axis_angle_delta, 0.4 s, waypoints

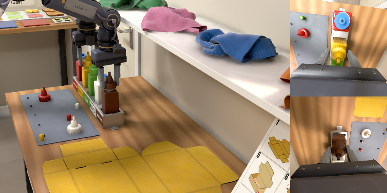R 588 -147 149, 0 0 -100, -99 -12 0, 44. L 588 117 149, -1 0 -100, 100 2 -1, 56. Base. Camera 160 -1517 678, 35 86 -37, 93 -38 0

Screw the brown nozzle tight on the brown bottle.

right position: 0.0 -0.1 -0.2; rotation: -0.01 0.00 -1.00 54.8; gripper: 5.6
left position: 0.0 0.0 -0.1; rotation: 0.01 -0.01 1.00 42.3; gripper: 3.6
base: 0.0 0.0 0.0
